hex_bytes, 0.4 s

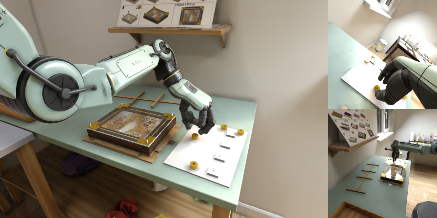R 93 358 557, 0 100 0, 89 0 -45, 27, tips 19 33 148, 31 79 150, 8 79 150, -14 48 80. Base. Camera 411, -2 46 89, 100 3 0

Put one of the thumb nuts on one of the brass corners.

7F57FD873800800800C45800800800800800800800800800800800800800800800
